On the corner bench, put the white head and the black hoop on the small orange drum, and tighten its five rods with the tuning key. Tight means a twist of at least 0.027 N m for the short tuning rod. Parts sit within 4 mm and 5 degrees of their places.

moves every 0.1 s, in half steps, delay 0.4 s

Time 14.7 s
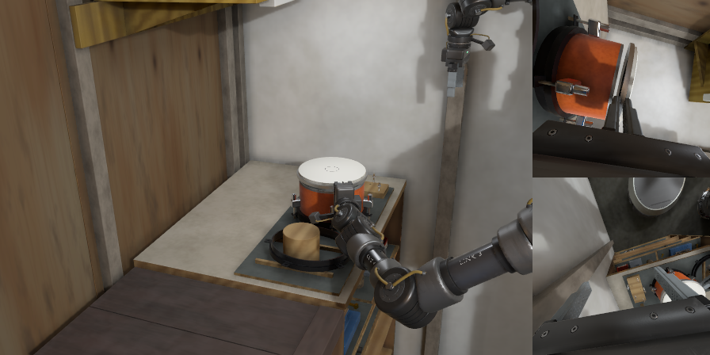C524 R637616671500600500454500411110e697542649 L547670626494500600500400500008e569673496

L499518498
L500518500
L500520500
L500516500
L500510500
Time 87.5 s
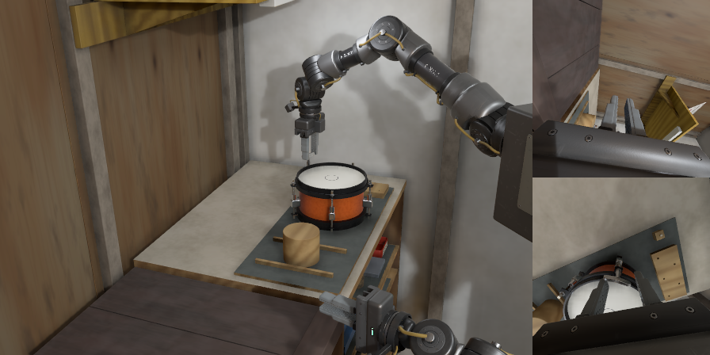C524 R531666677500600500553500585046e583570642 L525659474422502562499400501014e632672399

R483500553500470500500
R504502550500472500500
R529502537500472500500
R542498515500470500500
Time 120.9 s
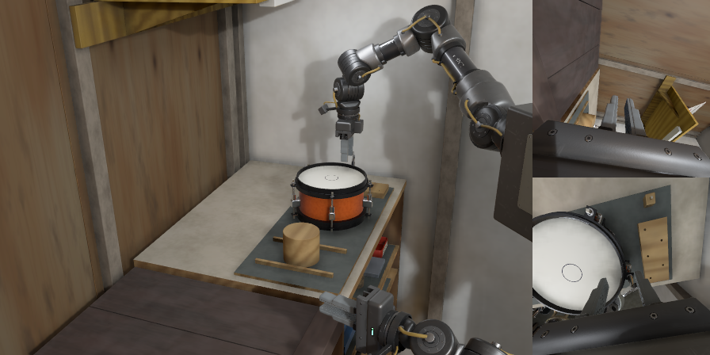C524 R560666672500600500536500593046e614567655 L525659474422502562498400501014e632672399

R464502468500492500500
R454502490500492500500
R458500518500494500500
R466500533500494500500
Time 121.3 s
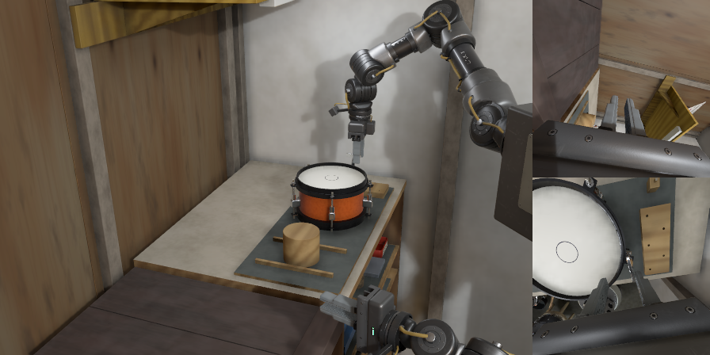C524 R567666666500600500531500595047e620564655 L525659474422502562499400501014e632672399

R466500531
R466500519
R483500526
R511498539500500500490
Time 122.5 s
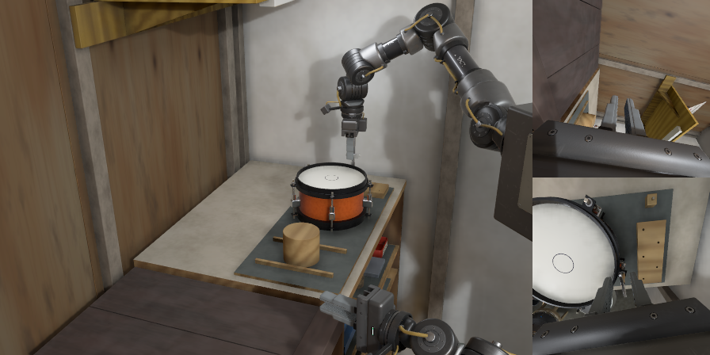C524 R563666674500600500525500597030e616566655 L525659474422502562499400501014e632672399

R500502500500536500500
R500502500500566500500
R500502500500568500500
R500502500500548500500
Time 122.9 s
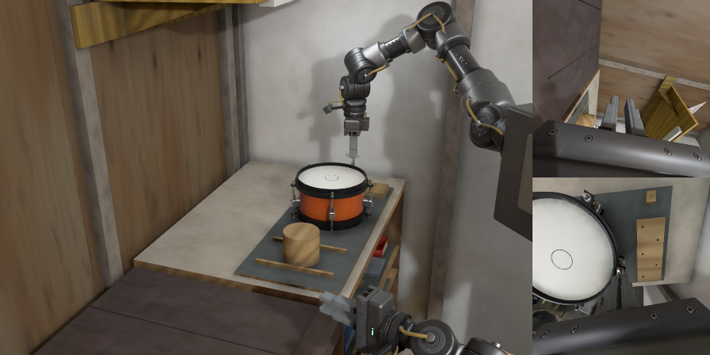C524 R564665673500600500525500597004e617565655 L525659474422502562499400501014e632672399

R500502500500524500500
hold
hold
R500502500500492500500
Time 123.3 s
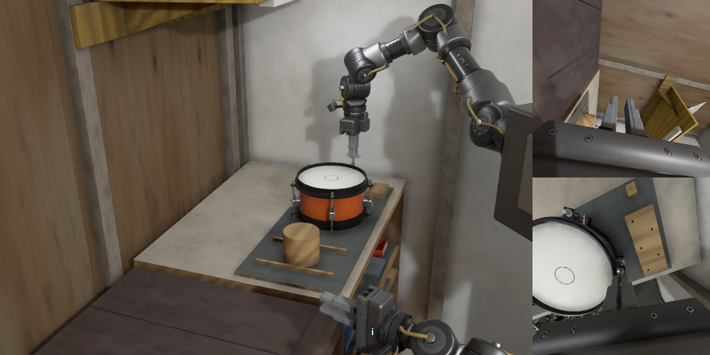C524 R564665673500600500556500583004e618567656 L525659474422502562499400501014e632672399

R500500500500484500500
R500494500500484500500
R500486500500490500500
R500474500500494500500
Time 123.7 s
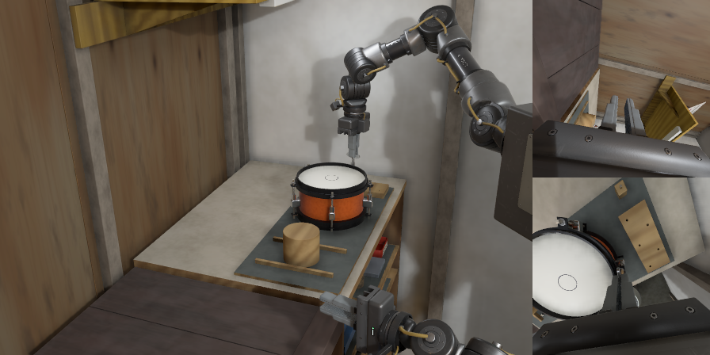C524 R564665673500600500563500577004e618568657 L525659474422502562499400501014e632672399

R498468498500500500500
R489468493500508500500
R476470483500518500500
R452474470500534500500
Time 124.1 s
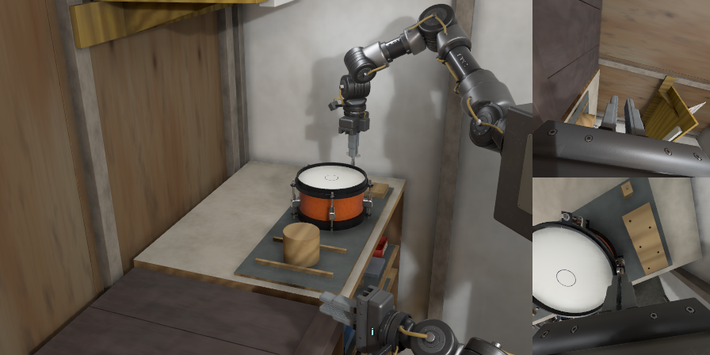C524 R564664673500600500556500583004e618566656 L525659474422502562498400501014e632672399

R432476456500546500500
R412486445500556500500
R403494438500560500500
R401500438500564500500
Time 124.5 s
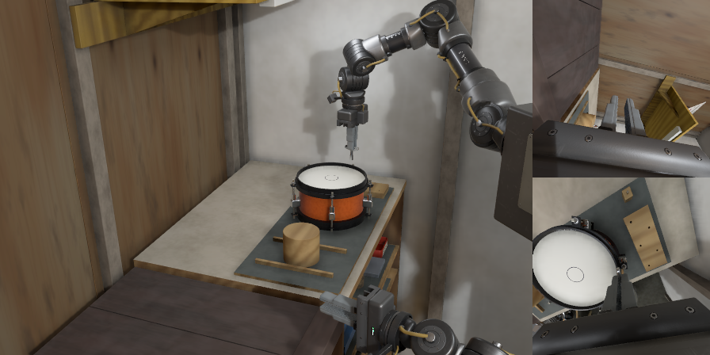C524 R562658672500600500560500580004e617564654 L525659474422502562499400501014e632672399

R401500438500564500500
R401500436500560500500
R405500438500554502500
R419504448500542502500
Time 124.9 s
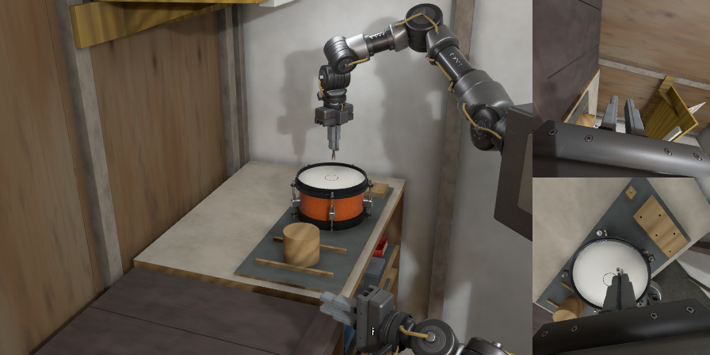C524 R545655662500600500585500553004e604566652 L525659474421502562499400501014e632672399

R440506459498530502500
R465508476498516502500
R485506490
R496504499
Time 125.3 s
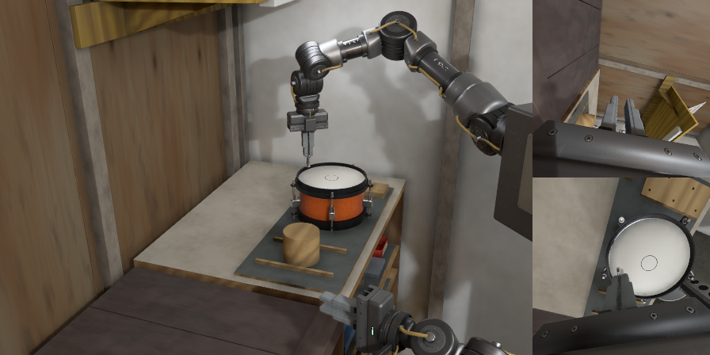C524 R525655649501600500599499513004e585569643 L525659474421502562498400501014e632672399

hold
hold
hold
hold
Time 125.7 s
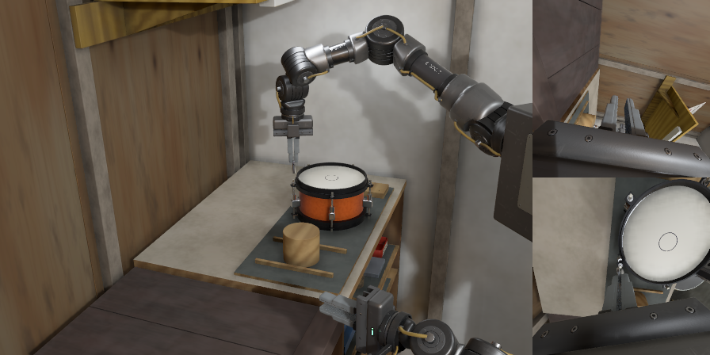C524 R517657644500600500600500499004e578571638 L525659474422502562498400501014e632672399

R500512500
R500526500
R500528500502502500500
R500518502
R500512500
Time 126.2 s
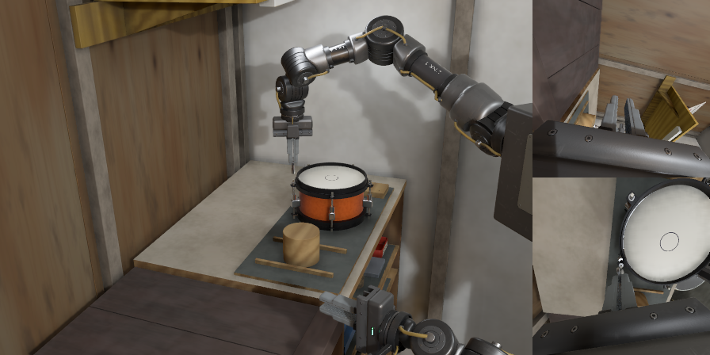C524 R516657644500600500600500499004e577571638 L525659474422502562499400501014e632672399

R500510500
R500506500
hold
hold
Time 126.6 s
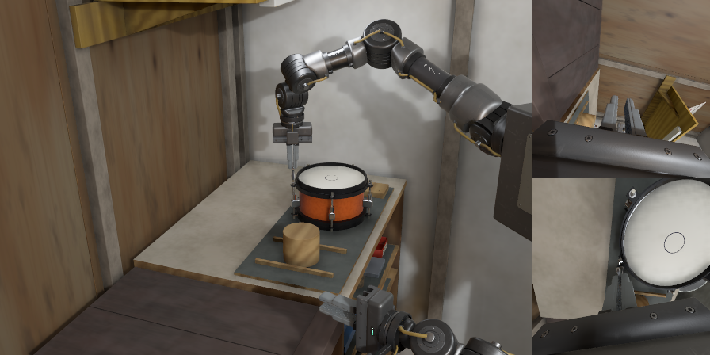C524 R516662644500600500600500498004e577573639 L525659474422502562498400501014e632672399

hold
R500504500
R500508500500500500540
R500506500500500500540
R500502500500500500540
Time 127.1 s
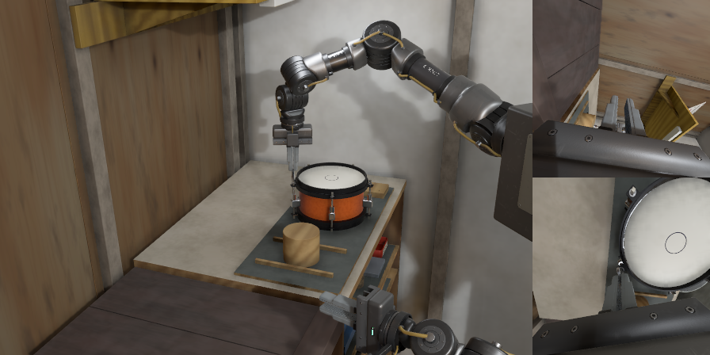C524 R516663644500600500600500498004e576574639 L525659474422502562499400501014e632672399

R500500500500500500531
hold
hold
R504500503500498500500
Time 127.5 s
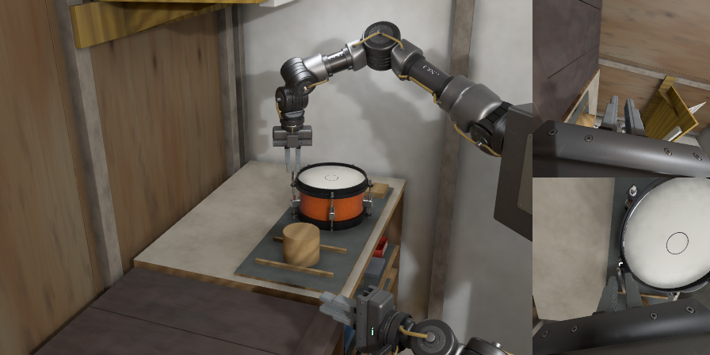C524 R516664644500600500600500498022e576574639 L525659474422502562498400501014e632672399

R517502520500496500500
R533504534500494500500
R546502530500494500500
R552502511500494500500
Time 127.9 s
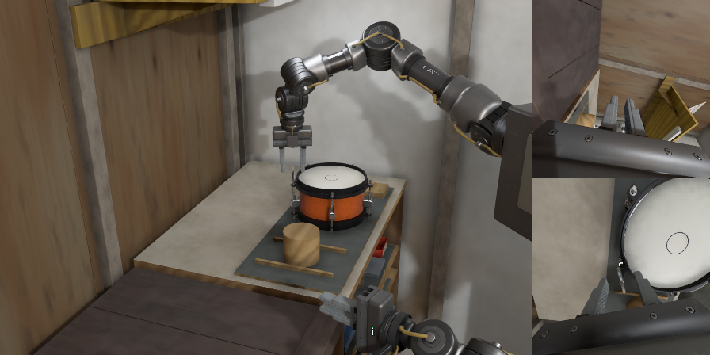C524 R516664644500600500600500498046e576575639 L525659474422502562499400501014e632672399

R544500484500494500500
R532500464500492500500
R508500453500492500500
R486500453500494498500
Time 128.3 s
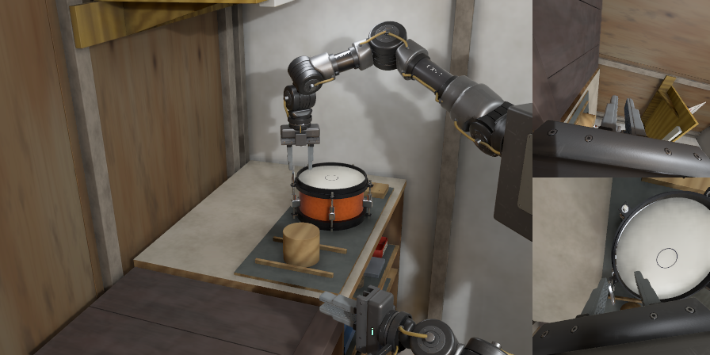C524 R523665649500600500600500502046e581575644 L525659474422502562499400501014e632672399

R464500472500494498500
R453500492500494500500
R456500516500492500500
R466500535500492500500
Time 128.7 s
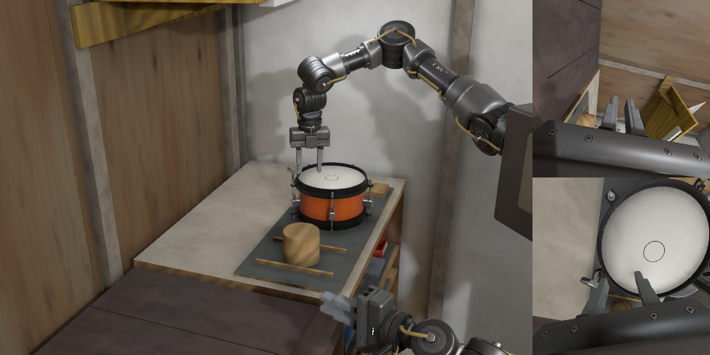C524 R528665642500600500600500507046e587576648 L525659474422502562499400501014e632672399

R490500548500492502500
R512500549500494502500
R535498536500494500500
R546498516500494500500
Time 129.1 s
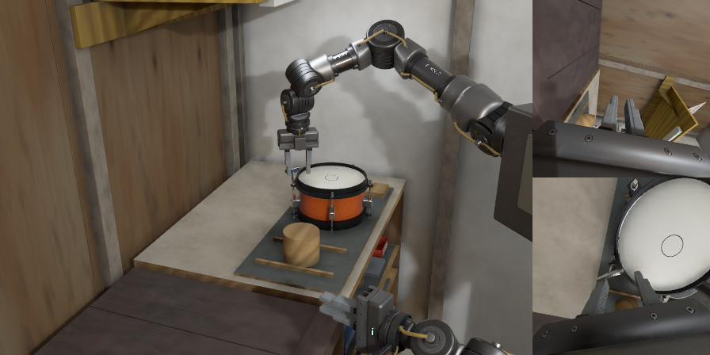C524 R519665642501600500599499512046e579574641 L525659474422502562498400501014e632672399

R547500488500492500500
R536500467500492500500
R514500456500494500500
R488500455500494500500
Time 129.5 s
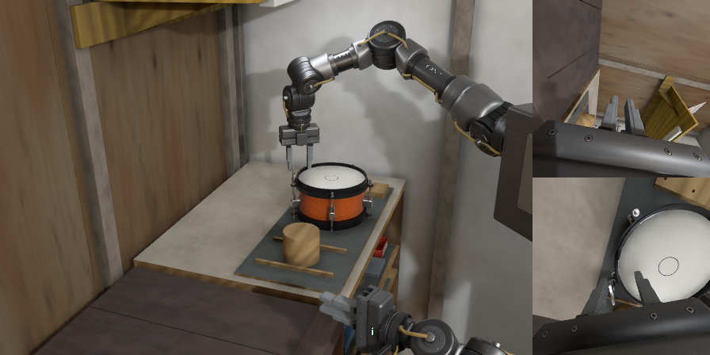C524 R523665650500600500599500517046e581575643 L525659474422502562499400501014e632672399

R465500466500494500500
R454500486500492498500
R453500510500492500500
R464500533500492500500
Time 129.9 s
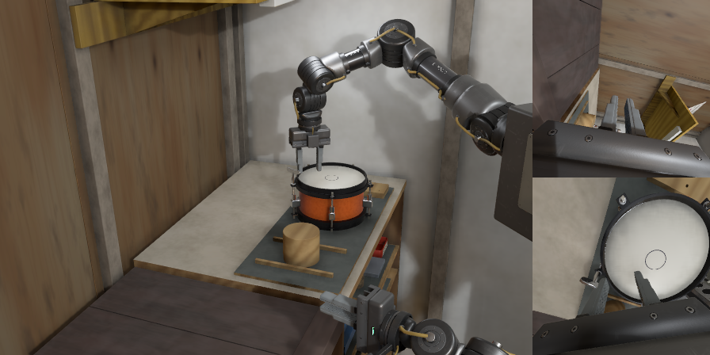C524 R528665644500600500598500521046e587575648 L525659474422502562499400501014e632672399

R486500546500494502500
R508500549500494500500
R531500538500494500500
R545498518500494500500
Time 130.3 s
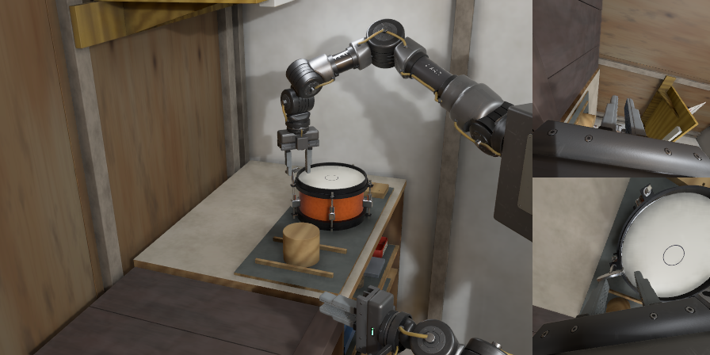C524 R519665642500600500596499527046e579573641 L525659474422502562498400501014e632672399

R547500492500492502500
R539500471500492500500
R517500458500494500500
R494500454500494498500
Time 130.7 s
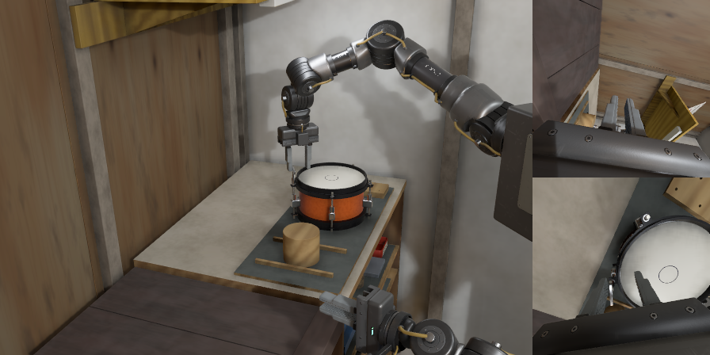C524 R522665651500600500595500531046e580574642 L525659474422502562498400501014e632672399

R469500464500494500500
R455500482500492500500
R452500506500492500500
R459500529500492500500
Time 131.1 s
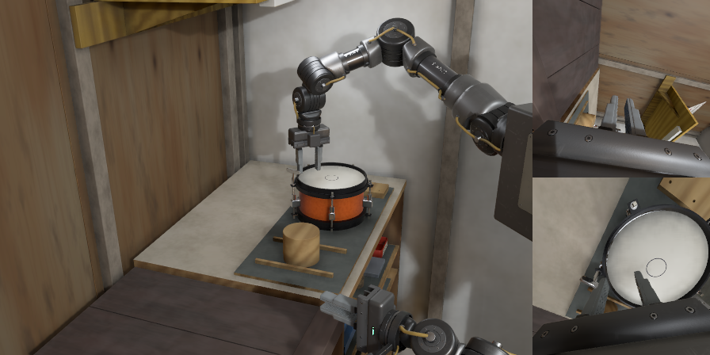C524 R528665645500600500593500536046e587574647 L525659474422502562499400501014e632672399

R480500545500494500500
R504500550500494500500
R527500541500494502500
R544500525500494502500
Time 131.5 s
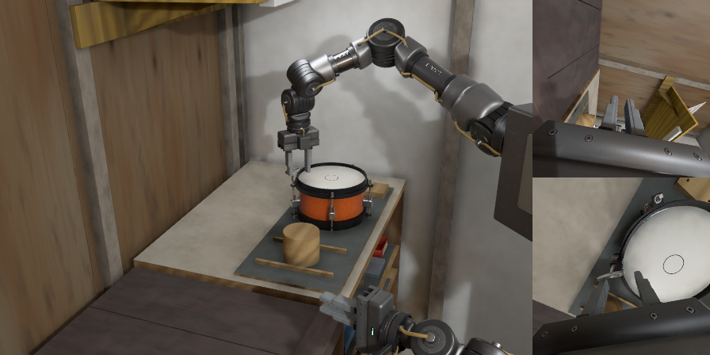C524 R519665643500600501591499541046e579573641 L525659474422502562499400501014e632672399

R548500498500492500500
R541500475500492500500
R521500457500492500500
R502500453
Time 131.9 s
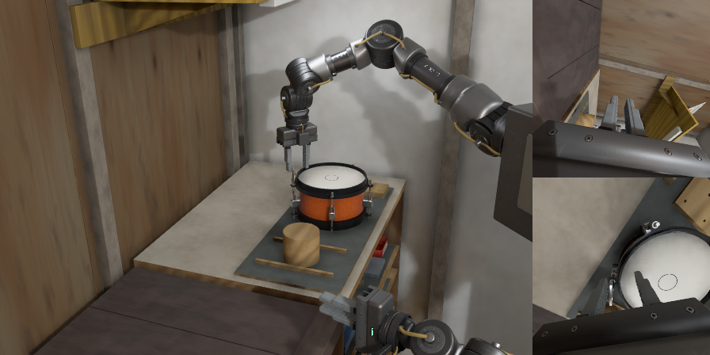C524 R521666652500600500590500545046e579574641 L525659474422502562498400501014e632672399

R494498469500496498500
hold
R500500498
hold
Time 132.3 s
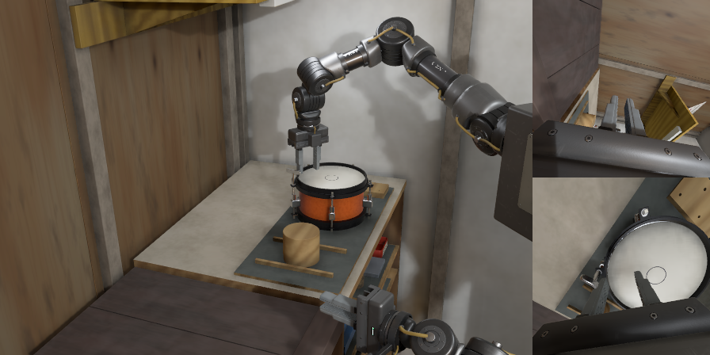C524 R527666646499600500587501549046e587573646 L525659474422502562499400501014e632672399

hold
hold
R479498493500498500500
R459498491500496500500
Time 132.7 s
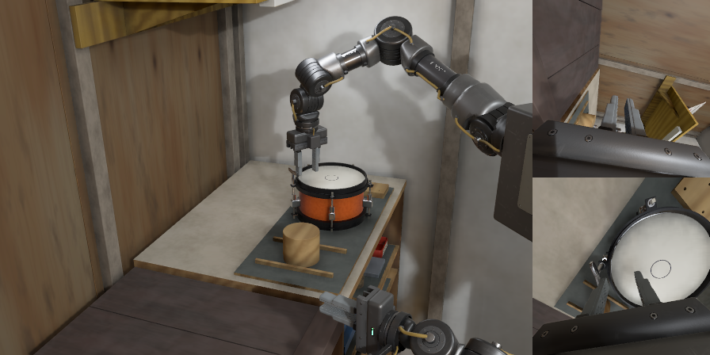C524 R527666644500600500586500550046e585572645 L525659474422502562499400501014e632672399

R450500504502494500500
R457502524500492500500
R477500541500492502500
R498500551500492502500
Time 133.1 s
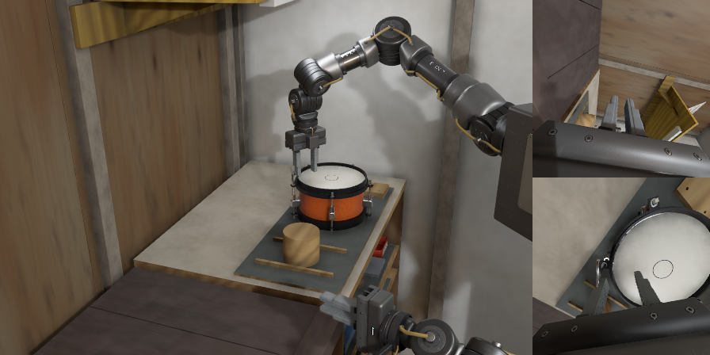C524 R524665643500600500586500551046e584572644 L525659474422502562499400501014e632672399

R524500543500494502500
R542500527500494500500
R546498500500494500500
R544498480500492500500
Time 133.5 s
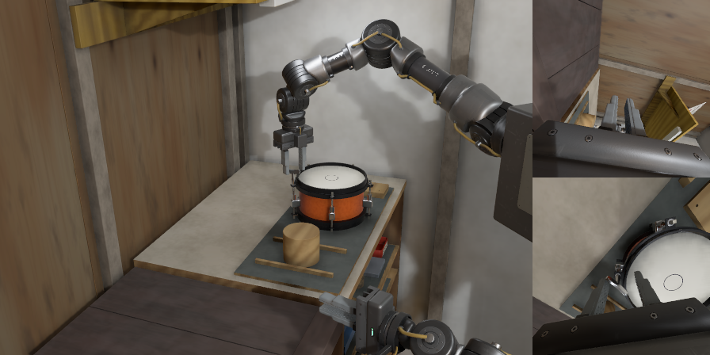C524 R517666648500600501583500555046e577573639 L525659474422502562498400501014e632672399

R525500460500492500500
R508500453500494500500
R508500455
R515500462
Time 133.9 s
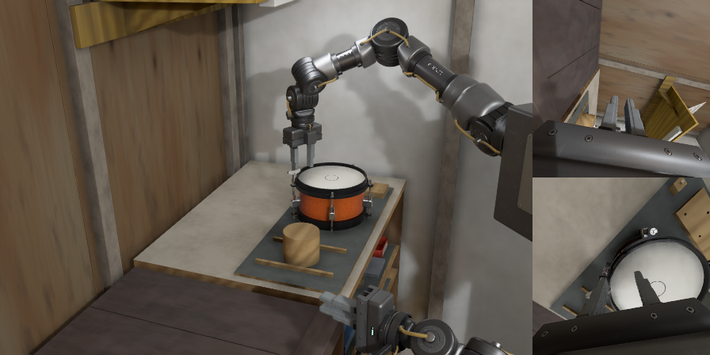C524 R525666652500600500580500559046e583573644 L525659474422502562499400501014e632672399

R498500468
R469498476500500500490
R441498500
R434498521500500498484
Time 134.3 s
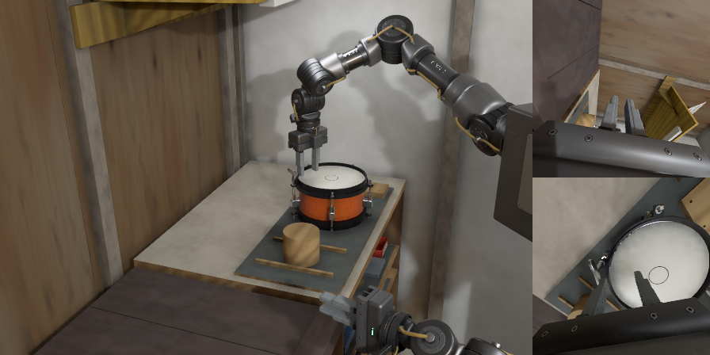C524 R528666643500600500578500562046e586572645 L525659474422502562498400501014e632672399

R453498526
R480498517500498502470
hold
R502498502
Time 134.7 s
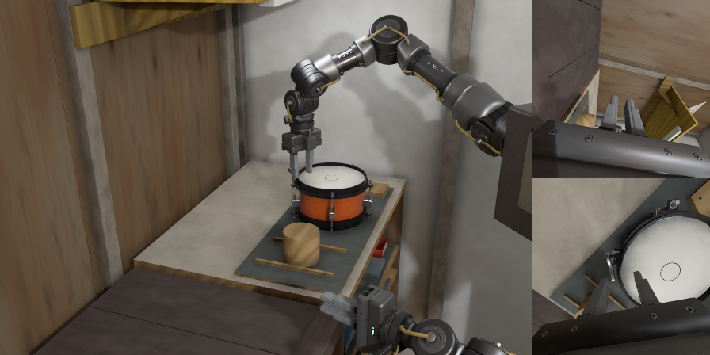C524 R521666641500600501578500562036e581571641 L525659474422502562499400501014e632672399

hold
R500500500500508498500
R500500500500538498500
R500498500500566500500
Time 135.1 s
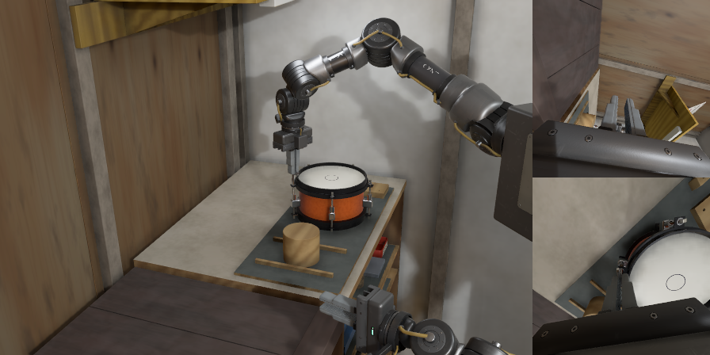C524 R516665644499600500578500563004e576572637 L525659474422502562499400501014e632672399

R500500500500566502500
R500500500500548500500
R500498500500524500500
hold
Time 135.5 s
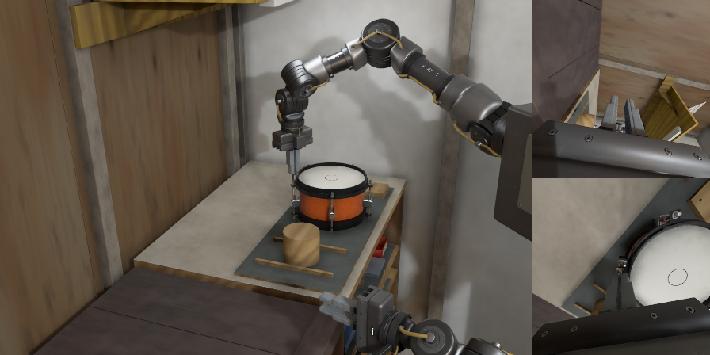C524 R516665644500600500587499549004e576573638 L525659474422502562499400501014e632672399

hold
hold
hold
hold
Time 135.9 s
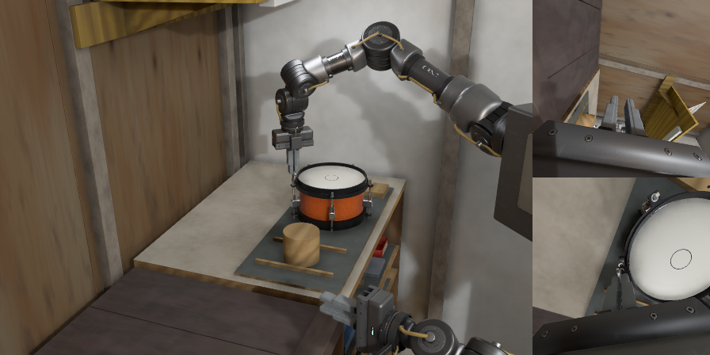C524 R516665644500600500597500524004e576575639 L525659474422502562499400501014e632672399

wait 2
R500498500500488500500
R500496500500474500500
R500490500500476500500
R500484500500486500500
R500474500
R502468500500498500500
